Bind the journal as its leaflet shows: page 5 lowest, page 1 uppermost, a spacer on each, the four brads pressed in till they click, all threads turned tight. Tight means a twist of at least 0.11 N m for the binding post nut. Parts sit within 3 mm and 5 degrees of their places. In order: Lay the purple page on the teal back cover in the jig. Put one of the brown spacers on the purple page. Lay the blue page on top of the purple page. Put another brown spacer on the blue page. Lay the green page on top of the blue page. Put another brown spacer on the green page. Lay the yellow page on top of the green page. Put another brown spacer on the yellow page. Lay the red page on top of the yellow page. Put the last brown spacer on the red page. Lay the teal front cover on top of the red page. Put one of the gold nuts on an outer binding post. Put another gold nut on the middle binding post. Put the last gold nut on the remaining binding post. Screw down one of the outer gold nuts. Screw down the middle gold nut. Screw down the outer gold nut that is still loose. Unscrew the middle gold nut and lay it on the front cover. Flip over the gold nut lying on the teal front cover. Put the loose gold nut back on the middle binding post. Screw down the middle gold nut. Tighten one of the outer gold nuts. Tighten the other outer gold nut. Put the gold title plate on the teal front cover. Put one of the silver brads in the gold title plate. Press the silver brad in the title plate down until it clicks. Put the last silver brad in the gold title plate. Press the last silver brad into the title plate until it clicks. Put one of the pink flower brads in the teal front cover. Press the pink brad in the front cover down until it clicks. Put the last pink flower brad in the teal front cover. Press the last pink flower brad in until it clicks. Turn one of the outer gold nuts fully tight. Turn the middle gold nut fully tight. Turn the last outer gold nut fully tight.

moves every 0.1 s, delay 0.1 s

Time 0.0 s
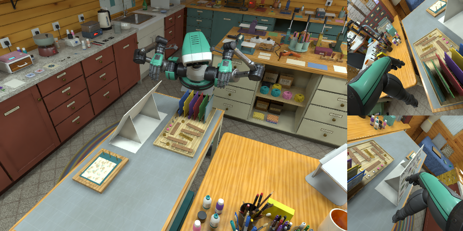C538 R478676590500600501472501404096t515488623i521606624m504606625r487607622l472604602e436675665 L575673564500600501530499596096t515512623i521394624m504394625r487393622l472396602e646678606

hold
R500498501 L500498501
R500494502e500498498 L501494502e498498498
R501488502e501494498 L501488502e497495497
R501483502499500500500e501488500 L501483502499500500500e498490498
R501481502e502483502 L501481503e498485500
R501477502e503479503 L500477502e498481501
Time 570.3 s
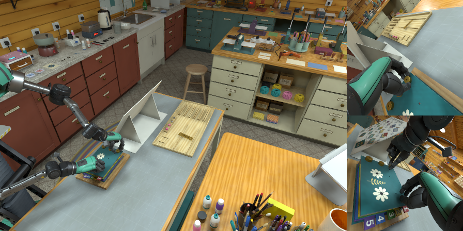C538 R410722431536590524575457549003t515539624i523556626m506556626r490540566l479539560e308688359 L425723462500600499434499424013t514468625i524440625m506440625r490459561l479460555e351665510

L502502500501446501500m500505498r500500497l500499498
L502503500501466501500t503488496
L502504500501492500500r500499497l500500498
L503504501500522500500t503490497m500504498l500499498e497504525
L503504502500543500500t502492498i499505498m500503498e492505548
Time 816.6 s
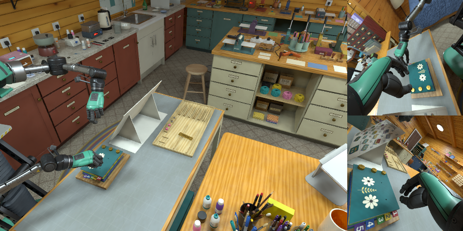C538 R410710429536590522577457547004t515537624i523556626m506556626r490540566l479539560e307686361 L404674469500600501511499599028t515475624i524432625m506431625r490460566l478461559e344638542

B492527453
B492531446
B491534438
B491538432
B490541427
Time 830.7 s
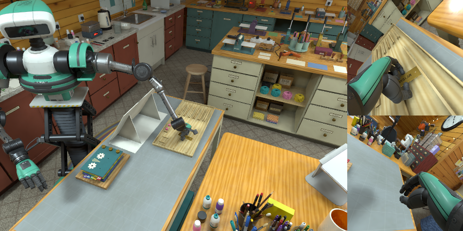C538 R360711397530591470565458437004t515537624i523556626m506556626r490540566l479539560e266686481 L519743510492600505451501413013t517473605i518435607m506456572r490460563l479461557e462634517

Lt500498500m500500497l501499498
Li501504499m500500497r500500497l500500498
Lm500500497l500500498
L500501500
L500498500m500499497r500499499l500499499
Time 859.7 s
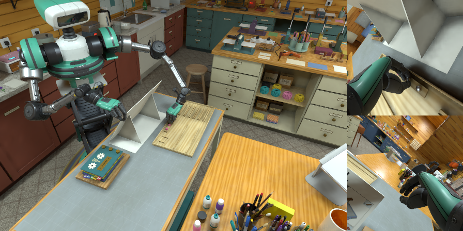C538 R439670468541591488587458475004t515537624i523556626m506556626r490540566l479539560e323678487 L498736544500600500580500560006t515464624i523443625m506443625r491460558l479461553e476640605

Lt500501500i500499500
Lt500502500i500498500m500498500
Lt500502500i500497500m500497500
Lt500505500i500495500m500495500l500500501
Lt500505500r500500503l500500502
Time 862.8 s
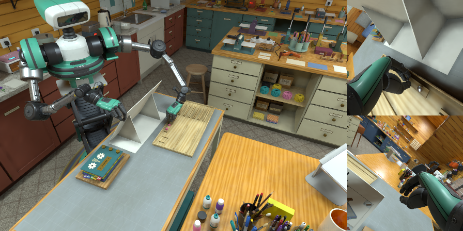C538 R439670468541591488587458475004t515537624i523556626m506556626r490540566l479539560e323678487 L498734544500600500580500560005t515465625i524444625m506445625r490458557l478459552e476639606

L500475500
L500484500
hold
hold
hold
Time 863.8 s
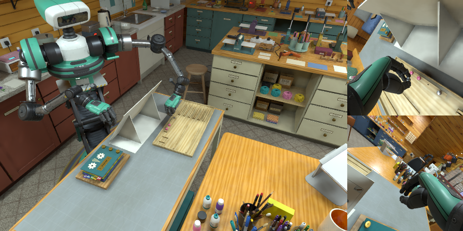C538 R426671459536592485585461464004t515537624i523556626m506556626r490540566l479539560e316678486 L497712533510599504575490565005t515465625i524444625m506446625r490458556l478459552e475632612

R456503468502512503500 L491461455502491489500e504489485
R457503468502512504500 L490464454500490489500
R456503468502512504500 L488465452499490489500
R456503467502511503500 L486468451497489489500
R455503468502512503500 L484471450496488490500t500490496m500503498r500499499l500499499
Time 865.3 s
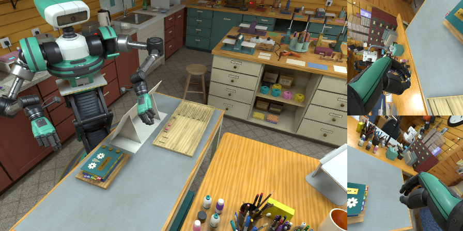C538 R377673421517597480564474427004t515537624i523556626m506556626r490540566l479539560e287672485 L471674463544590497512497599005t515464624i524444625m506446625r490457556l478458551e475622572

L464510472485485506500
L462512474486485507500
L460520478488485509500
L458525482490486511500
L457531487492487513500e482519475
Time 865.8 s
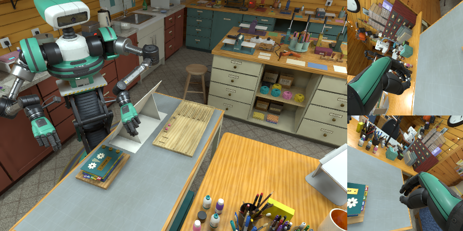C538 R377673421517597480564474427004t515537624i523556626m506556626r490540566l479539560e287672485 L452681450536592487485519597005t515464624i524444625m506446625r490457556l478458551e469629557

L456535490495488514500t500491498i498506498
L457538494499489515500
L459542499502490514500
L462545502504492513500
L466549504506494512500e481521488
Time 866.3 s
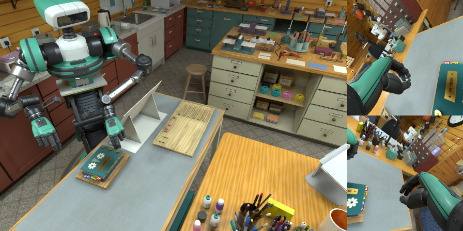C538 R377673421517597480564474427004t515537624i523556626m506556626r490540566l479539560e287672485 L432696446518598488464518591005t514464624i524443625m506446625r490457556l478458551e459640546

L469551505508496511500e481519489
L473548505508497510500e481518491
L483532504505498506500
hold
L500502501
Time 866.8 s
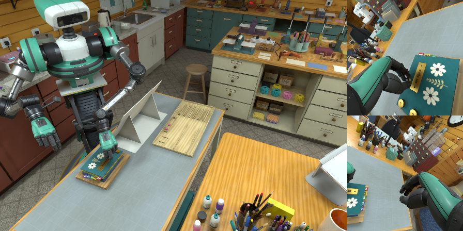C538 R377673421517597480564474427004t515537624i523556626m506556626r490540566l479539560e287672485 L417719448501600500455500589005t514465624i524443625m506446625r490457556l478458551e450650541

hold
R500501500
hold
hold
R499501500 L500500499
hold
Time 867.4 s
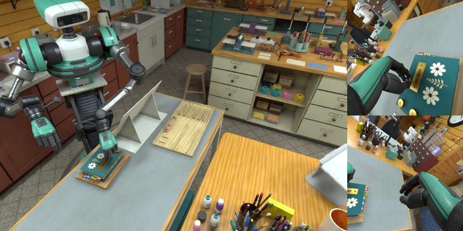C538 R377673421517597480564474427004t515537624i523556626m506556626r490540566l479539560e287672485 L417719448501600500455500589005t514465624i524444625m506446625r490457556l478458551e450651541

R500501500
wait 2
L496504508500500502500t502485495i498509497m500506498r500500501
L493506515500500503500t502482493i498511496m499508496
L494508514t502481493r499500500
L497508507i497511496
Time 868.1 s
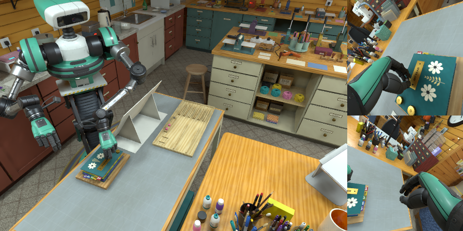C538 R377674421517597480564474427004t515537624i523556626m506556626r490540566l479539560e287672485 L415720451499600500455499589004t514464624i524444626m506446625r490457556l478458551e451652543

L498508502i497512496
L499507501t502486495i497511496m501505498
L499506500
L500506500
hold
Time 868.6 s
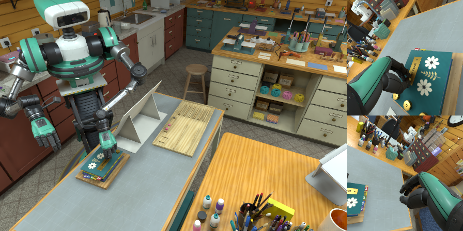C538 R377674421517597480564474427004t515537624i523556626m506556626r490540566l479539560e287672485 L414723453498600500455499589003t515463624i525443626m506448625r489457556l478458551e451653544

Lt502483494i497513495
hold
hold
L499501500
Lt501487495i497510496m499504498
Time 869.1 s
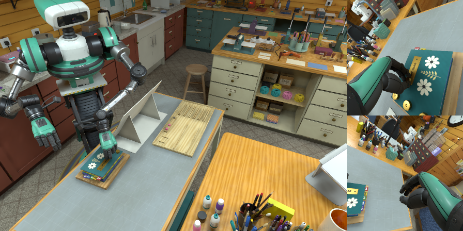C538 R377673421517597480564474427004t515537624i523556626m506556626r490540566l479539560e287672485 L414723453498600500455499589003t515463624i525444626m506448625r489457556l478458551e451653544

Lt500495499i499503499m500501500
Lt500501500i500499500m500499500
L500501500t500501500i500499500
Lt500502500i500498500m500498500
Lt500502500i500498500m500497500
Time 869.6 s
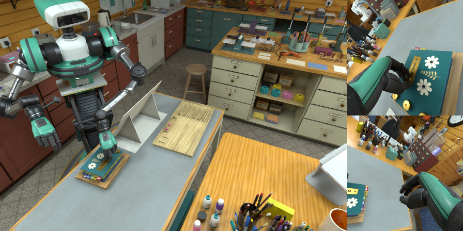C538 R377673421517597480564474427004t515537624i523556626m506556626r490540566l479539560e287672485 L414723453498600500455499589006t515465624i525442626m506447625r489457556l478458551e451653544

Lt500505500i500494500m500492500r500501501l500501501
Lt500506500i499494500m500489500r501503503l501503503
Lt500503500i499496499r500502506l500501504
Li499499499m500497500r500501504l501502504
L500500500r500500503l501501505
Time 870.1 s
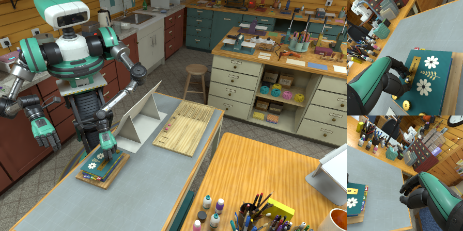C538 R377673421517597480564474427004t515537624i523556626m506556626r490540566l479539560e287672485 L414723453498600500455499589021t514471624i524436626m506436625r490460559l478460553e451653544

L501494499499500500500r500500502
L501489497498500499500r500500502l500499503
L503491493494500497500r500500502l500500502
L504497490492500496500r500500502
L504504493494500497500r500500502e500499499
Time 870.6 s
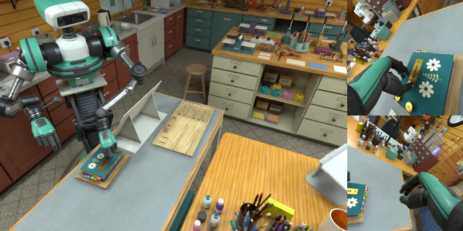C538 R377673421517597480564474427004t515537624i523556626m506556626r490540566l479539560e287672485 L415720451500600497455503589020t515471624i524436625m506436625r490460564l478461559e451653544

L502508497r500500502
L500510500
L500512501t501499500
L501516500
L502518500
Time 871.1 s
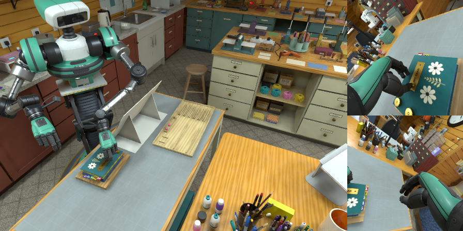C538 R377673422517597480564474428004t515537624i523556626m506556626r490540566l479539560e287672485 L415721449503600491455509589020t514470624i524436625m506436625r490460566l478461559e451653543

L502518500
Lt503500501
Lt504500501
hold
Lt505501501
Lt506501501
hold
L503512500
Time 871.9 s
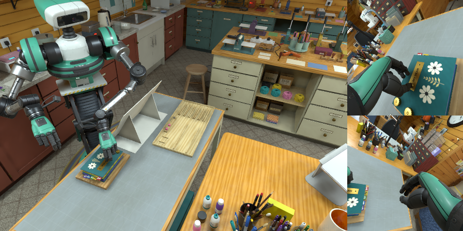C538 R377673422517597480564474428004t515537624i523556626m506556626r490540566l479539560e287672485 L415721449502600492455508589019t513470624i524436625m506436625r490460566l478461559e450653543

L502502500t506501501
L500498502502500501500t506502502m500499501
L496499508506500503500i500499500
L495503511508500504500t499501500m500499500
L496509508t496500499e499497498
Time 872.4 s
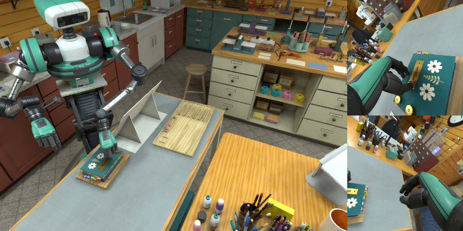C538 R377674421517597480564474427004t515537624i523556626m506556626r490540566l479539560e287672485 L415721451499600497455502589022t520472626i524435625m506435626r490460566l478461559e451653544

L498511503502500501500
hold
L500504500t499500500
hold
Lt499495500i500504500m500504500
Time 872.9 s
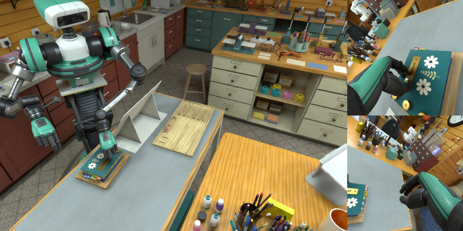C538 R377673421517597480564474427004t515537624i523556626m506556626r490540566l479539560e287672485 L414723453498600501455499589022t515472625i524435625m506435625r490460566l478461559e451653543

Lt500494500
Lt500494500i500504500m500505500
Lt500495500i500504500m500505500
Lt500495500i500504500m500505500
Lt500495500i500505500m500505500
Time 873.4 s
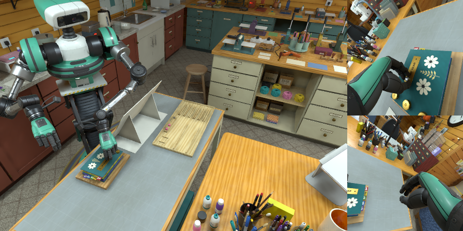C538 R377673421517597480564474427004t515537624i523556626m506556626r490540566l479539560e287672485 L414723453498600501455499589009t515465625i524440625m506441625r490460566l478461559e451653543

Lt500498499i499500500m500501500
Lt500495498i499501499m500501499r500500499l501500499
Lr500500497l501499498
Li500502499l501500497
Lm500502499r500500497
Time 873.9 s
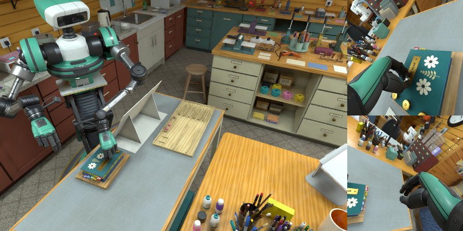C538 R377673421517597480564474427004t515537624i523556626m506556626r490540566l479539560e287672485 L414723453498600501455499589007t515463624i524441625m506442625r490460564l479461558e451653543

Lr500499498l500500498
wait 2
L500499500
L500496500
L501494500
L500495500
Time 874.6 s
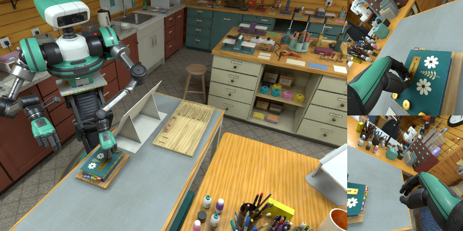C538 R377673421517597480564474427004t515537624i523556626m506556626r490540566l479539560e287672485 L414723453498600501455499589007t515463624i524441625m506442625r490459562l479461556e451653543

L500497500
hold
hold
hold
L500500500
L500499500
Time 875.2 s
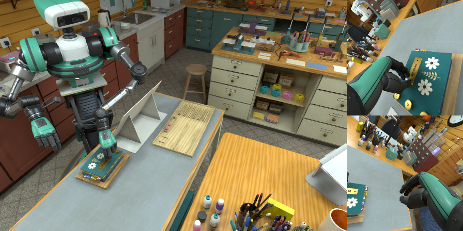C538 R377673421517597480564474427004t515537624i523556626m506556626r490540566l479539560e287672485 L414721453498600501455499589007t515463624i524441625m506442625r490459562l479461556e451652543

hold
L500500500
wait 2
L500504500t501492498i499504499m500504498r500499499l500499499
L500507500t502488496i498506498m500506497r500499498l500499498
L500508500t502486495i498507498m499507497r500500497
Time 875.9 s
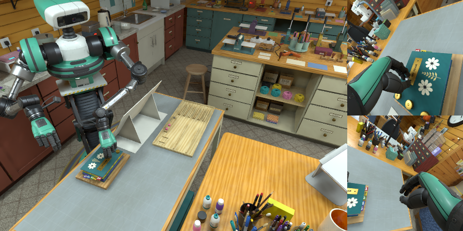C538 R377673421517597480564474427004t515537624i523556626m506556626r490540566l479539560e287672485 L414720453498600501455499589007t515463624i524441625m506442625r490459562l479460555e451652543

L500507500r500499497l500499498
L500506500i499508498l500499498
L500506501t501488496r500499498l500499498
Lr500499498
Li499506498m501504498
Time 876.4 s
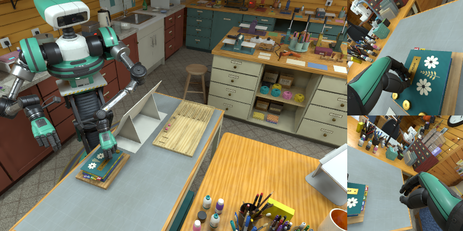C538 R377673421517597480564474427004t515537624i523556626m506556626r490540566l479539560e287672485 L414723453498600501455499589004t516462624i524441626m505444624r490458558l478459552e451653543

Ll500500499
hold
Lt501487495i498507497m500505497
hold
L500501499
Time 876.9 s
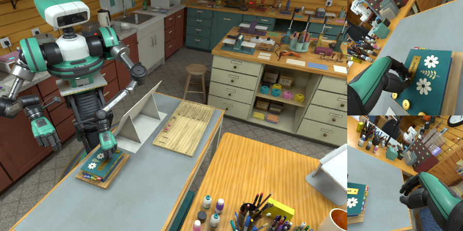C538 R377673421517597480564474427004t515537624i523556626m506556626r490540566l479539560e287672485 L414723453498600500455499589005t516462624i524441625m506444624r490457556l478458551e451653544

L500500499t501493498i499503499m500503499
Lt500500501i500500501m500500501
Lt500501500i500499500m500499500
Lt500501500i500498500m500498500
Lt500501499m500497499
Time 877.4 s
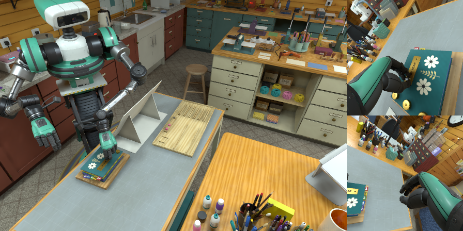C538 R377673421517597480564474427004t515537624i523556626m506556626r490540566l479539560e287672485 L414723453498600501455499589007t515464625i524440626m506443625r490457556l478458551e451653543

Lt500502500i500497500m500497500
Lt500506500i500497500m500495501r500502503l500501503
Lm500496501r500503504
Lr500502507l501502506
Lt500501500
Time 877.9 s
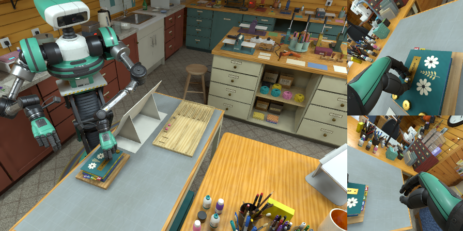C538 R377673421517597480564474427004t515537624i523556626m506556626r490540566l479539560e287672485 L414723453498600500455499589018t515469625i524436625m506437625r490459559l478459553e451653543

L500498500r500500504l500500503
L501491498498500499500i499500500l500500502
L503489495495500498500r500500502
L504493491492500496500
L504501491493500496500l501500501
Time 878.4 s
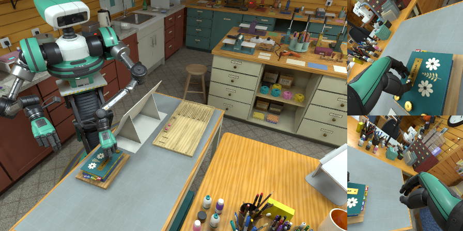C538 R377673421517597480564474427004t515537624i523556626m506556626r490540566l479539560e287672485 L415720452499600498455502589019t515470625i524436626m506436625r490460565l478461558e451652544

L502507495
L501511499
L500512501
L501516501e498502499
L502520500e498503499
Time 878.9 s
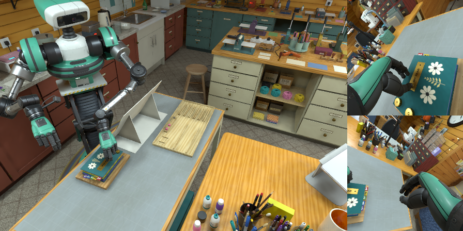C538 R377673422517597480564474427004t515537624i523556626m506556626r490540566l479539560e287672485 L416721449503600491455509589020t514471624i523436626m506436625r490460566l479461559e451654544

L502521500
L503521500
Lt503501501
hold
Lt504502502
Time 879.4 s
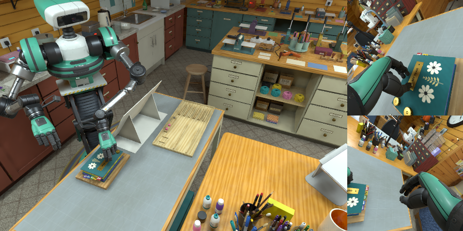C538 R376673422517596480564474428004t515537624i523556626m506556626r490540566l479539560e287672485 L415721449502600491456509589018t513469623i523436626m506436625r490460566l479461559e450653543

Lt505502502
hold
L504519500t506503502
L504512500
L503505500t506504502i500499500m500499500
L501501501501499500500t505505501
L498499504503500502500m500499500
